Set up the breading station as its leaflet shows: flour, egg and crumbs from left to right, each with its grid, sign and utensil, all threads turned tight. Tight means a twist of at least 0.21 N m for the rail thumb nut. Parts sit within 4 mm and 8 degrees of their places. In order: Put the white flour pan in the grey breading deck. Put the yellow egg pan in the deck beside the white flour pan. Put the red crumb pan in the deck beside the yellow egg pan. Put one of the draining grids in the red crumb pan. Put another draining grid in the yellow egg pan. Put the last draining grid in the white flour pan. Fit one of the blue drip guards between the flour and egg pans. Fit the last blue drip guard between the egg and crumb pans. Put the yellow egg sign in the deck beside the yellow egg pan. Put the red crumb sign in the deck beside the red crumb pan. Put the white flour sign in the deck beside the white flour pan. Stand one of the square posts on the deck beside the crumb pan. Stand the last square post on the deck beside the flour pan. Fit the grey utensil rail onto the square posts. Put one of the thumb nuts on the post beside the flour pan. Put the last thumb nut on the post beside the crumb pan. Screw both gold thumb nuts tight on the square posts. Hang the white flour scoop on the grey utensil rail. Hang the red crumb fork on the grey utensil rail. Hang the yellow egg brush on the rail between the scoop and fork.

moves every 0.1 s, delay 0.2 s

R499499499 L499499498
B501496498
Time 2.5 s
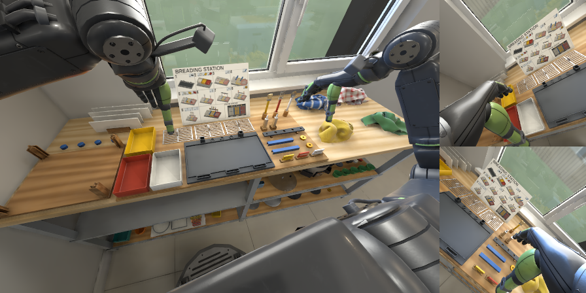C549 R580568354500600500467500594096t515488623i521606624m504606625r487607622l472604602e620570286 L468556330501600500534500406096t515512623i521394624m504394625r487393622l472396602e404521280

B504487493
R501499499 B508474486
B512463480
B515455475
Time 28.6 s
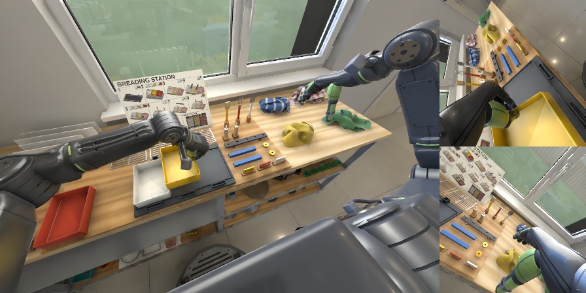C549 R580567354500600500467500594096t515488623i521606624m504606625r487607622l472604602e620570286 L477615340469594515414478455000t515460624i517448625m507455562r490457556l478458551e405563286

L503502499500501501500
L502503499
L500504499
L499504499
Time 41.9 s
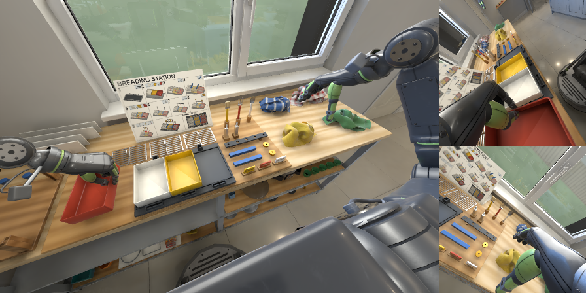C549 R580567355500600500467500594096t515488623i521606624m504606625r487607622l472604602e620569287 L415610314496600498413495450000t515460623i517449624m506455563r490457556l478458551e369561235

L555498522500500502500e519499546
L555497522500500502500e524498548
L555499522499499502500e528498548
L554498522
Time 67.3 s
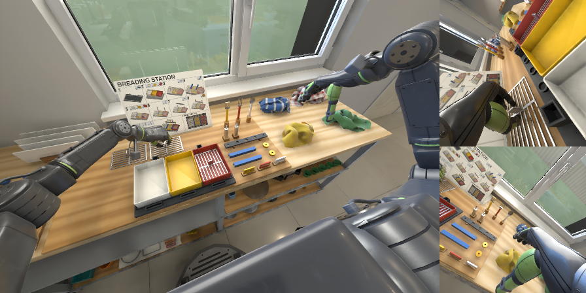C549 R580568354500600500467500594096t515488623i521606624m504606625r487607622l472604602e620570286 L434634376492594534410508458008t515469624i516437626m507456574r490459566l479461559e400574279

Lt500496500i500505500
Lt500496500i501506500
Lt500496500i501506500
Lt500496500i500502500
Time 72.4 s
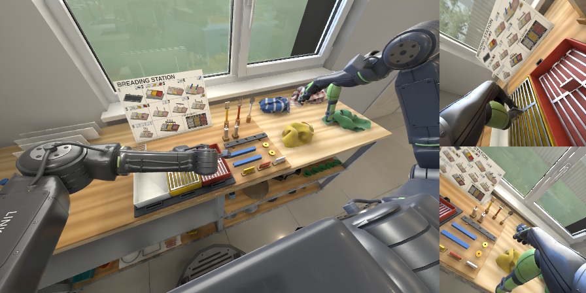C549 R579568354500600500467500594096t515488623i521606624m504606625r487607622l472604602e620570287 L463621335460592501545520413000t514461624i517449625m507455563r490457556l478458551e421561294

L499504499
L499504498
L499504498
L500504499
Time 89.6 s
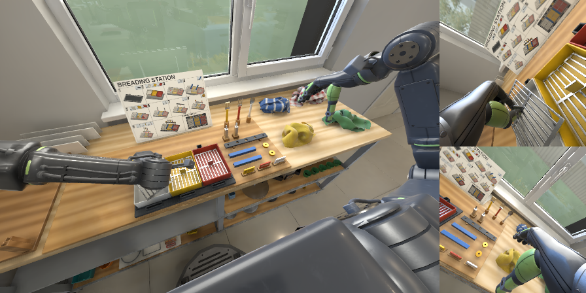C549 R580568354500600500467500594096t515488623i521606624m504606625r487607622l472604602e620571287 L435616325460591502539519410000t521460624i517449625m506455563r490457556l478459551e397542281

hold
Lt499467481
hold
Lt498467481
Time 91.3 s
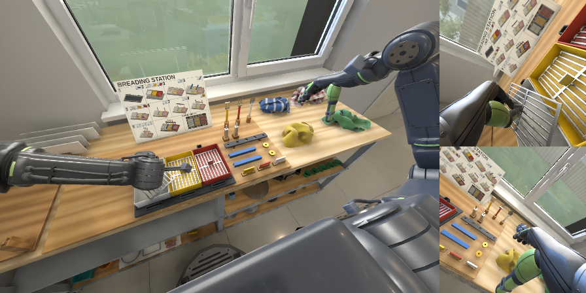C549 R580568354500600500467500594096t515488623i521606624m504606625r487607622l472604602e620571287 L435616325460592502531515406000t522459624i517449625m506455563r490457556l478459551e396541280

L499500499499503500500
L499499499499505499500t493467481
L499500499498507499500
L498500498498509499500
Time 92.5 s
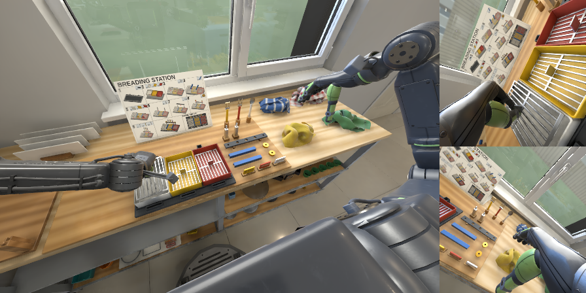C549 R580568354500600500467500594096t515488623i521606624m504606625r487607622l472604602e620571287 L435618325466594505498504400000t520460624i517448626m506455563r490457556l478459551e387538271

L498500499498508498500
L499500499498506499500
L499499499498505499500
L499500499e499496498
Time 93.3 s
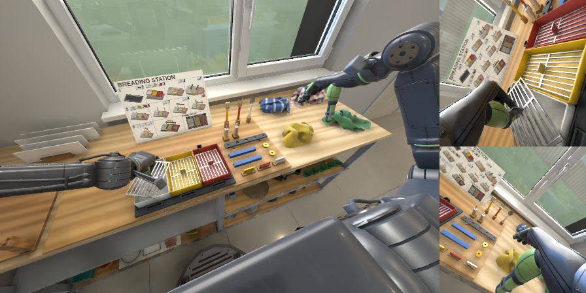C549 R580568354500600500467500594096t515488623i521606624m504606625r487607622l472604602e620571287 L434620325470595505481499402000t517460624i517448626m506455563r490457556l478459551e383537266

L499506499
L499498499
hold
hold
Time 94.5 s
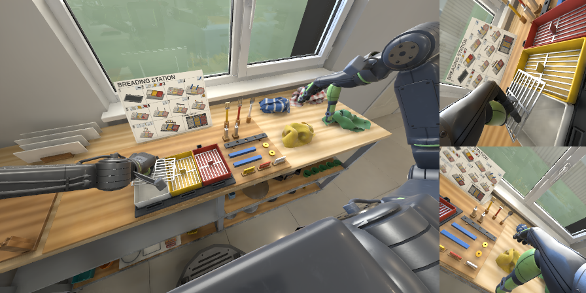C549 R580568354500600500467500594096t515488623i521606624m504606625r487607622l472604602e620571287 L434621325471596505480500402000t511441615i522477610m506452563r490457555l478458550e383538266

L498501498502500495500t502517507i498477512m500503499r500500501l500500501
L499500499t503514505m500503502r500501504l501501503
Lm500503504r500501505l501502504
Lm500502504r500501504l501502504
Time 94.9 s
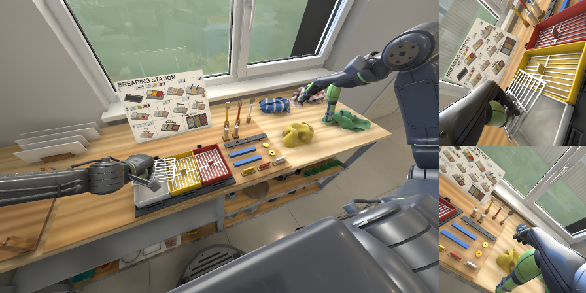C549 R580568354500600500467500594096t515488623i521606624m504606625r487607622l472604602e620571287 L434622325479597508480504402000t510451619i519459622m506453562r490457554l477457549e380541261

Lt503507502i501492503m500501503r500501503
hold
Lm500500501
Li501492503m500500501l501500501
hold
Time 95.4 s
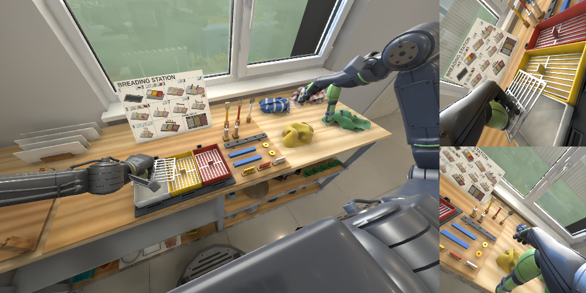C549 R580568354500600500467500594096t515488623i521606624m504606625r487607622l472604602e620571287 L434622325479597508480504402000t509454619i520459622m506456567r490458560l478460554e379541261

Lt502505502
Lt502506502i502492503m500500501r500500501
Lt502511502i502487504m500501503r500500502l500500502
Lt502517503i501480505m500501505r500500503l500500503
Lt501516502i500479504m500500505r499500503
Lt501510501i498478501r500500502l500500502
Lt502504501i496479499r500500502
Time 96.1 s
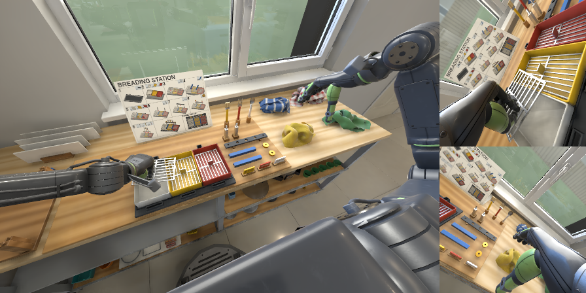C549 R580568355500600500467500594096t515488623i521606624m504606625r487607622l472604602e620571287 L434622325479597508480504402000t511465622i521450626m506457571r490459562l479460556e379541261

Li495485496l500501501
Lt502499501i495492496r500501501
L500494499i499503499r500501501l500501501
L500482499500501500500i500508501
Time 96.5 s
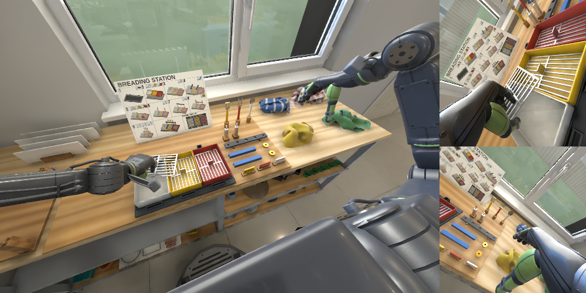C549 R580568355500600500467500594096t515488623i521606624m504606625r487607622l472604602e620571287 L434622325479597508480504402019t512475623i517426626m506456574r490459565l479460559e379541261

L499476499499505499500t501499500i501508502
L499482498497514497500i500505501e496481485
L498490498496521496500e495484483
L498492499496524495500t501499500i499502499e493493483
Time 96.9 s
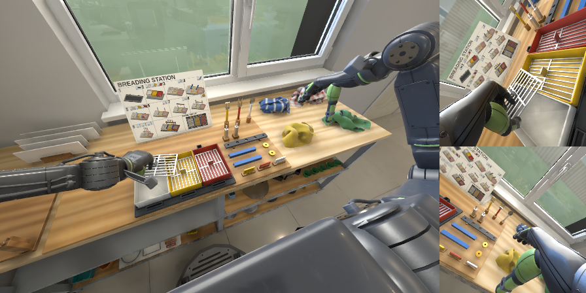C549 R580568354500600500467500594096t515488623i521606624m504606625r487607622l472604602e620571287 L434616325480598508477503403015t514474624i516431626m506456574r490460566l478461559e379537259

L498492500496524495500e493499486
L498492501497523495500e496498491
L498493501497522495500e497503495
L498494502497522495500e495516497
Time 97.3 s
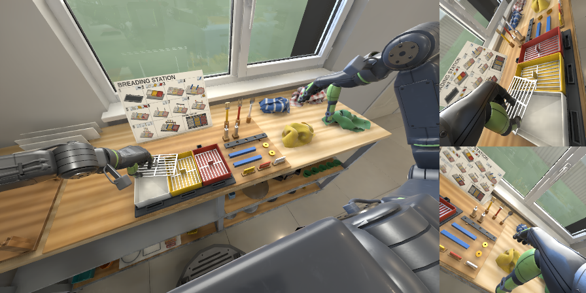C549 R580568355500600500467500594096t515488623i521606624m504606625r487607622l472604602e620571287 L433613325488599507446500416013t515473624i515434625m506456574r490460566l478461560e376533252

L497495503497523495500
L497497502498522495500
L498499502498521495500
L498502502498518496500
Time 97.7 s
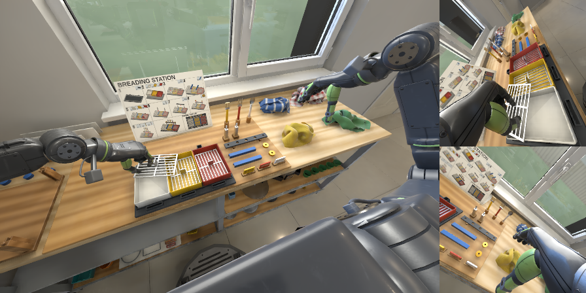C549 R580568355500600500467500594096t515488623i521606624m504606625r487607622l472604602e620571287 L433610327497600505422501437013t515473624i515434625m506456574r490460566l478461560e374538251

L499502501498514497500
L500501499499508498500
hold
hold
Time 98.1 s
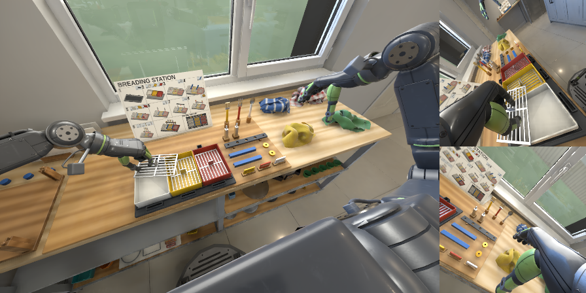C549 R580568354500600500467500594096t515488623i521606624m504606625r487607622l472604602e620571287 L432611328504600502409504459013t515473624i515434625m506456574r490460566l478461560e375546254

hold
L499500499
hold
hold
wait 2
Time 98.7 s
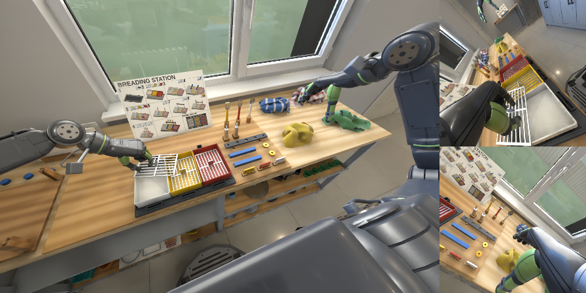C549 R580568354500600500467500594096t515488623i521606624m504606625r487607622l472604602e620571287 L432611328505600501408505461013t515473624i515434625m506456574r490460566l478461560e375547255

L500498500500501500500t500501500
L501496506500505500500t500498500i500502500
L504494514501508500500t501490498i501510498m500500498r500500498l501500498
L506495520501510500500t501497500i501503500m499500500r500501500l501500500
L506498521500511500500t501490497i502510497m500500498r500500498l500499498e517503527
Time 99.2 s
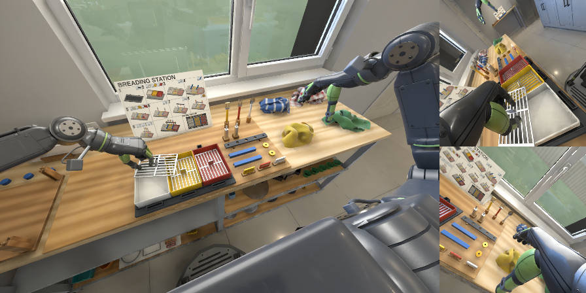C549 R580568355500600500467500594096t515488623i521606624m504606625r487607622l472604602e620571287 L433611330505600501406505466011t515472624i515435625m506456574r490460566l478461559e376547257

L506502518500510499500t499505501i499495501m500500502r500500501l500500501e517503525
L504503513501508499500e513505518
L501502505501504500500r500500502e506505508
L500500500t500503501
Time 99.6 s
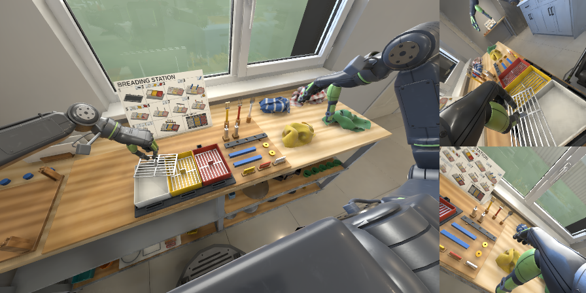C549 R580568354500600500467500594096t515488623i521606624m504606625r487607622l472604602e620571286 L436611339505600500402505480004t515467623i516439624m506456574r490460565l479461559e383549267

hold
hold
hold
hold
hold
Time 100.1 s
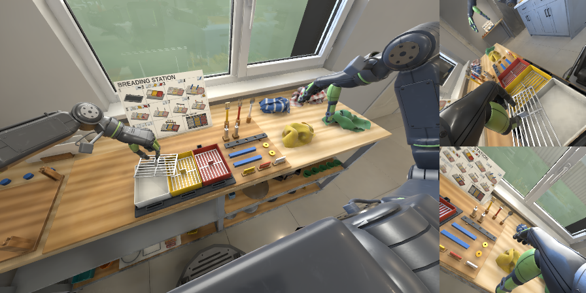C549 R580568354500600500467500594096t515488623i521606624m504606625r487607622l472604602e620571287 L436611340505600501402505483011t515472624i515436625m506456575r490460566l479461560e384550269

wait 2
L498506499500501500500
L498513499
L499515499
L499514499500500501500
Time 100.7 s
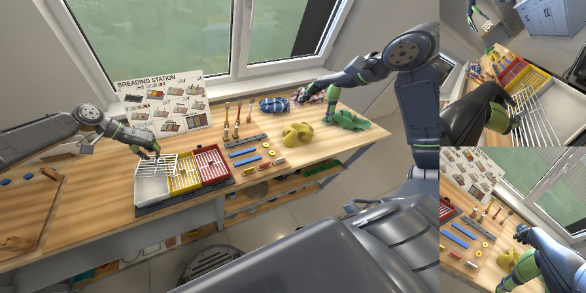C549 R580568354500600500467500594096t515488623i521606624m504606625r487607622l472604602e620571287 L436613340505600501402505483011t515472624i515436625m506456575r490460566l479461560e385551270

L499511499
L499508499
L499505499
L500502498
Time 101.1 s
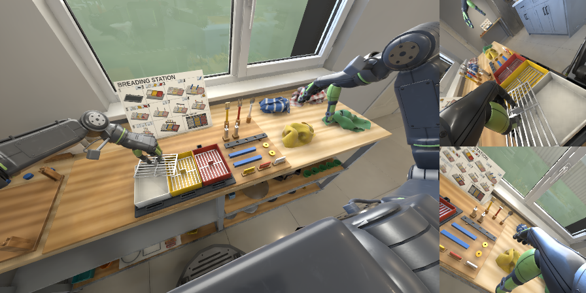C549 R580568354500600500467500594096t515488623i521606624m504606625r487607622l472604602e620571287 L436619340504600501401504483011t515472624i515436625m506456575r490460566l479461560e385554270

L500500498
hold
L499499499
hold
Lt500494500i500503500
hold
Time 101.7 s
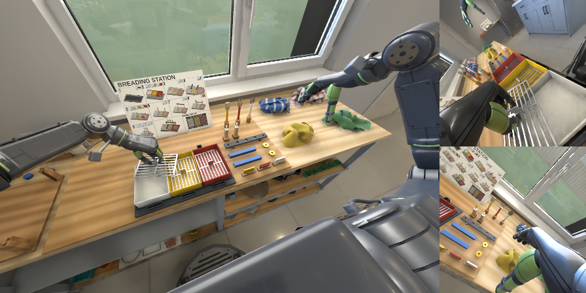C549 R580568354500600500467500594096t515488623i521606624m504606625r487607622l472604602e620571287 L436620340504600501401504483011t515472624i515436625m506456575r490460566l479461560e385555270

Lt500494500i500504500
Lt500495500i500504500
Lt500495500i500504500
Lt500495500i500504500
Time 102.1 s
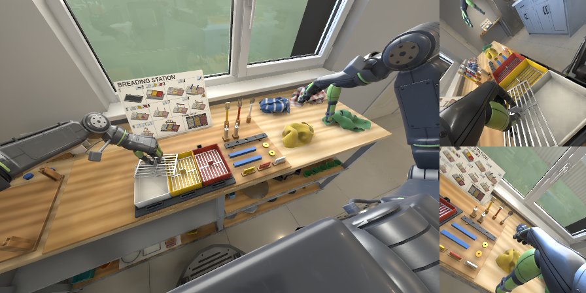C549 R580568354500600500467500594096t515488623i521606624m504606625r487607622l472604602e620571287 L436620340504600501401504483003t515466625i515439625m506456575r490460566l479461560e385555270

Lt500495500i500504500
Lt500495500i500504500
L499498499500499500500t500498499i500501499
L499493499500497500500t502485494i503514494m500500498r500500498l500500499
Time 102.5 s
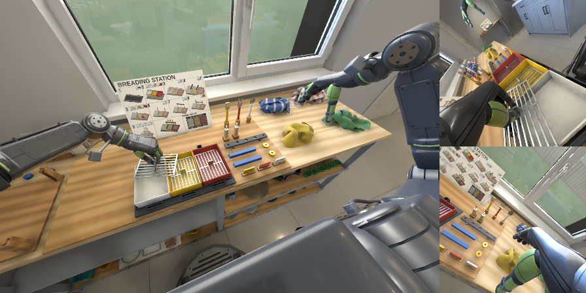C549 R580568354500600500467500594096t515488623i521606624m504606625r487607622l472604602e620571287 L436620340504600501401504483000t515460625i516443626m506456575r490460566l479461560e385555270

L500487498500494499500t504471486i506527486m500500497r500500497l501500497e496489496
L500486497501487499500t505464479i507535479m500500497r500500497
L500490495501480500500m500500497r500500497l501499497
L499493492500476500500m500500497r500500497
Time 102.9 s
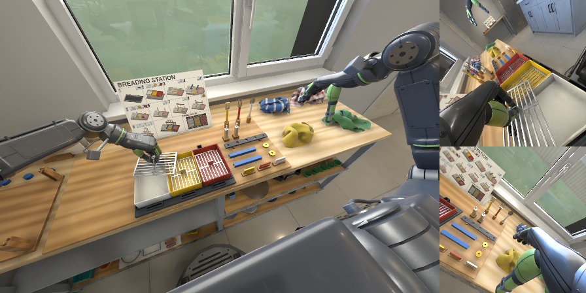C549 R580568354500600500467500594096t515488623i521606624m504606625r487607622l472604602e620571286 L436617340505600501403505476000t515458624i516445625m506456572r490460564l479461558e384553269

L499494491501474500500t506466480m500500497r500500497l500500498
L499496490501474500500m500500497r500500497l500500498e492474483
L500497490501475500500e499466490
L500497492500477500500m500500497r500499497l500499498e503465494
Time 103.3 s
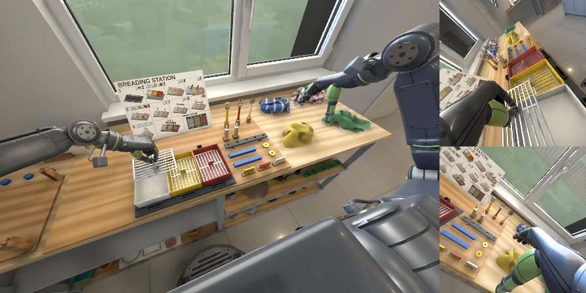C549 R580568354500600500467500594096t515488623i521606624m504606625r487607622l472604602e620571287 L436615337504600504418505443000t515457623i517445625m506456569r490460560l479461555e379547261

L500498493500481500500
L499499494501483500500m500500497l500499498e510470502
L499499493501484499500m500500497r499499499e506482500
L500498492500484499500e497501495
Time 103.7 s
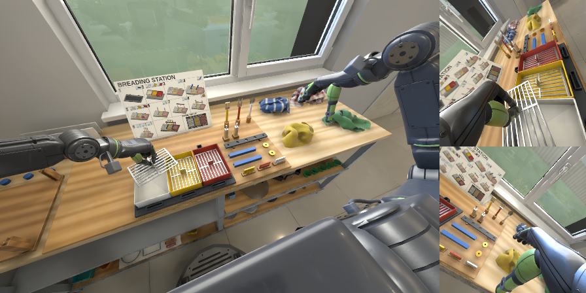C549 R580568354500600500467500594096t515488623i521606624m504606625r487607622l472604602e620571287 L435614334502600506439506421000t515457623i517445625m506456566r490459557l479460552e380532259

L499498493500483500500e489518491
L498499493501480500500m500499499r500498499l500499500e488525491
L498499492501477500500
L498499491501474500500
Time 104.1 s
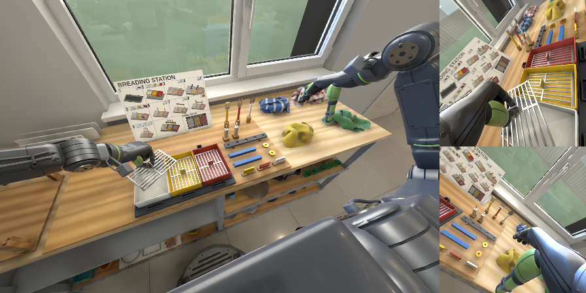C549 R580568354500600500467500594096t515488623i521606624m504606625r487607622l472604602e620571287 L435614331502600506460507409000t515457623i517445625m506456563r490458557l478459551e379531256

L499499490502473500500
L500500490502474500500
L500502491501474499500
L500503492501475499500
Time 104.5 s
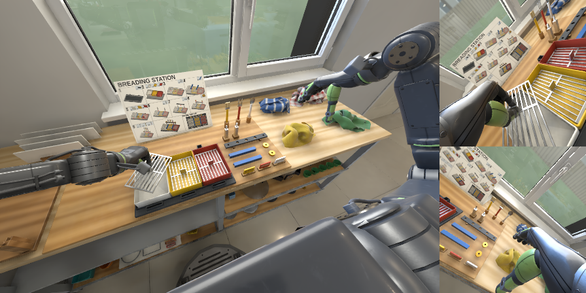C549 R580568355500600500467500594096t515488623i521606624m504606625r487607622l472604602e620571287 L435614328499600509497509400000t515457623i517445625m506455562r490457556l478458551e376539255

L499504493500478500500e511504519
L500504495500482500500e511501518
L500503497500488500500e507503512
L500502498500493500500
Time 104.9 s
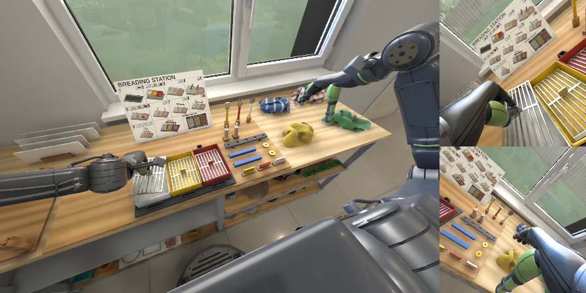C549 R580568355500600500467500594096t515488623i521606624m504606625r487607622l472604602e620571287 L435616325497600509532509406000t515457623i517445625m506455562r490457556l478458551e379543262

L499501498500495500500
L499500498500497500500t507466480
hold
L500499499
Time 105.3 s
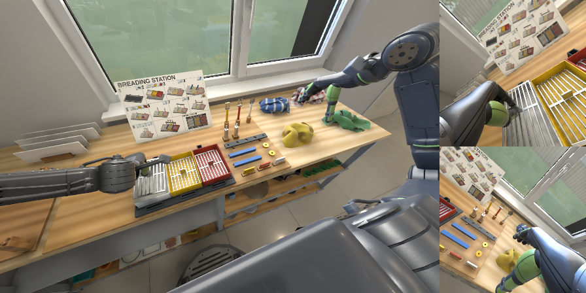C549 R580568354500600500467500594096t515488623i521606624m504606625r487607622l472604602e620571287 L435617325496600509542509410000t515457623i517445625m506455562r490457556l478458551e382545265

hold
hold
L499499499500499500500
hold
hold
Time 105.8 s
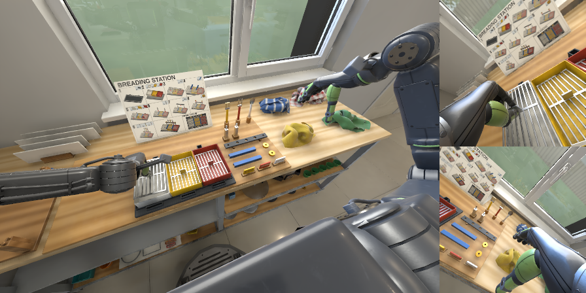C549 R580568354500600500467500594096t515488623i521606624m504606625r487607622l472604602e620571287 L435617325496600508543509410000t515457623i517445625m506455562r490457556l478458551e382545266

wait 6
L499501497501499500500
L499503496501498499500
L498503497501498499500
L498502498500498500500
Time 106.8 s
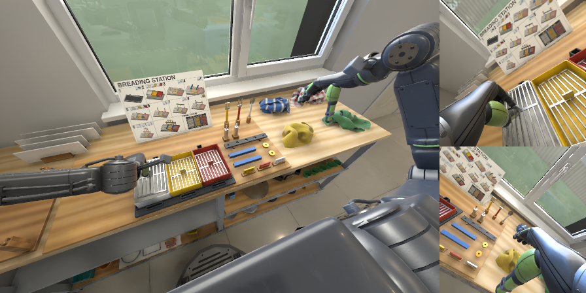C549 R580568354500600500467500594096t515488623i521606624m504606625r487607622l472604602e620571287 L435618324496600509544510411000t515457623i517445625m506455562r490457556l478458551e382545266

L499504498
L500505499
L500505499t508466480i507534479
L499504499
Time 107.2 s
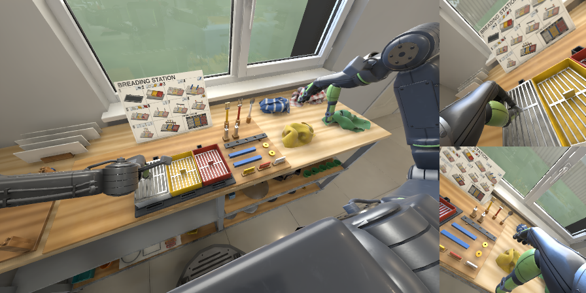C549 R580568354500600500467500594096t515488623i521606624m504606625r487607622l472604602e620571287 L435620324496600509546509412000t515457623i517445625m506455562r490457556l478458551e382547266

L499504499
L499504498
L500504498
L500505499
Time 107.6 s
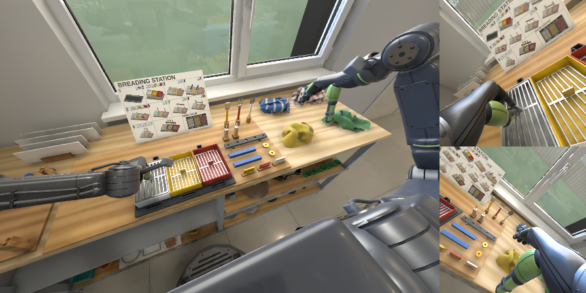C549 R580568354500600500467500594096t515488623i521606624m504606625r487607622l472604602e620571287 L435622324496600509546510412000t515457624i517445625m506455562r490457556l478458551e382549267

L499505499
L499504499e502501502
L499504499e500500501
L500504499e502503502
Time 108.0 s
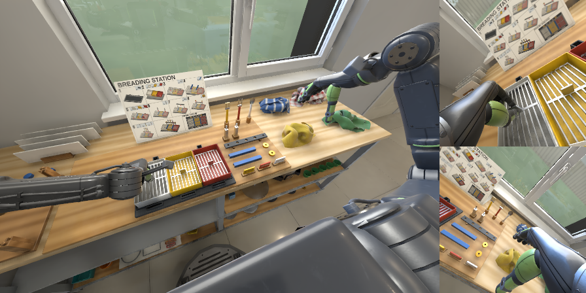C549 R580568354500600500467500594096t515488623i521606624m504606625r487607622l472604602e620571287 L434625324496600509546509412000t515457624i517445625m506455562r490457556l478458551e383550267

L500504499e500503501
L500504499e500503501
L500504499e501502502
L499505498
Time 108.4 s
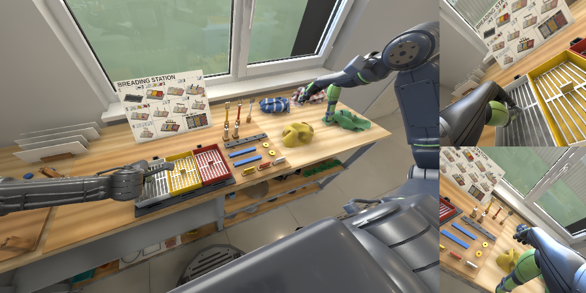C549 R580568354500600500467500594096t515488623i521606624m504606625r487607622l472604602e620571287 L435627324496600509546509412000t515457624i517445625m506455562r490457556l478458551e383551268

L499504499
L499503499
L500501499
hold
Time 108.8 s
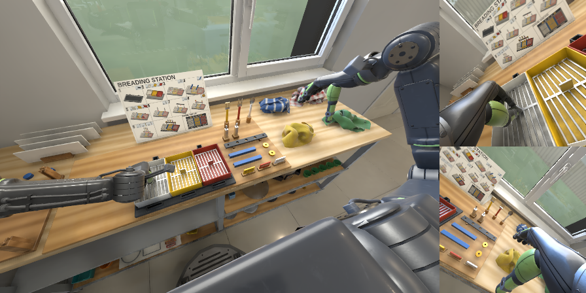C549 R580568354500600500467500594096t515488623i521606624m504606625r487607622l472604602e620571287 L435629324496600509546509412000t515457624i517445625m506455562r490457556l478458551e383552268

hold
Rm500499500
Ri498500500m500488501r500494501l500499500
Ri496500500m500457488r500467498l502482507
Ri495500500m501443464r502439474l505451500
Rm502459455r502447453l507439474
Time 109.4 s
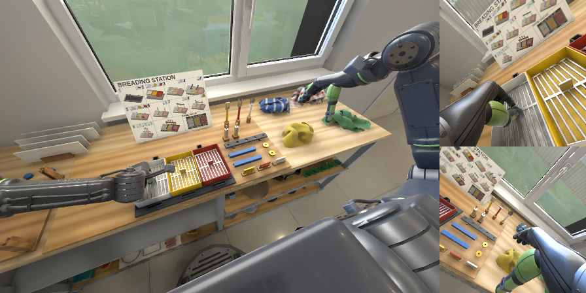C549 R580568355500600500467500594096t515488623i520606624m504597626r487601622l472602603e620571287 L435629324496600509546510412000t515457624i517445625m506455562r490457556l478458551e383552268

Ri498500500m502483468r504473453l505459452
Rm501496487l503487463
Rm500498493r500499492l500500483
Rr500500498
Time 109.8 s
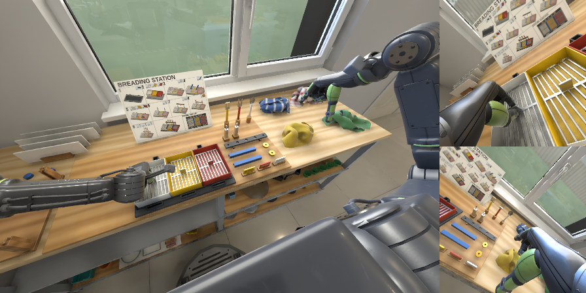C549 R580568354500600500467500594072t515488623i516605624m506544580r490540573l479538569e620571287 L435629324496600509546510412000t515457624i517445625m506455562r490457556l478458551e383552268

R494498498t500510501i500490501m500500497r500501496l500501497 Lt504480491i503520490
R482495497t500512502i500489502 Lt500498499i500502499
R468494496t500514501i500486501r500500498 L499500499t500502500i499498500
R456495495t500512500i500487500l501500500 Lt499504500i498497500
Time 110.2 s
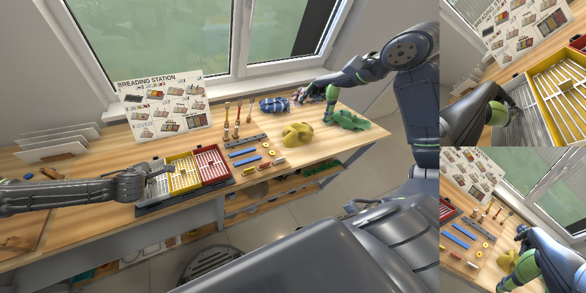C549 R578568354500600500467500595062t515494624i515598625m506543575r490540567l478539560e620570287 L435629324496600509546509412000t516457624i519444625m506455562r490457556l478458551e383552268

R449498494t500510500i500489500 Lt500510500i499493500m500500502r500501502l500501501
R447503493t500510500i500489500e500420494 Lt499512500i498491500m500501505r500503503l501502503
R449512493t500510500i500488500e490428500 L500492499t500508500i499496500m500503506r500503504l501502506
R454527494t500509500i500488500 L500480499m500501504r500501506l500500504
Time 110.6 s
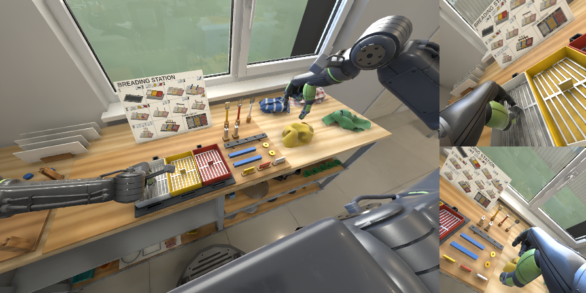C549 R559567353502600500467501595040t515508625i515583626m506544574r490540566l479539560e622550286 L434630324496600509546509412003t515465624i516438625m506455564r490458557l478459552e383553268

R463539495500500502500t500509500i500494500 L498468499501505500500m500500502l500500502e491479488
R473547496t500500499i500497499 L496459498502514500500m500500502r500501503l500500502e485473475
R481551496t501512497i502484496m500500498r500500498l500500498 L490454496503520500500t500500501m500500502r500500502e478471459
R486554496t500504500i500498500m501500500r500500499l500499500 L480454493503523499500m500500502r500500502e475475443
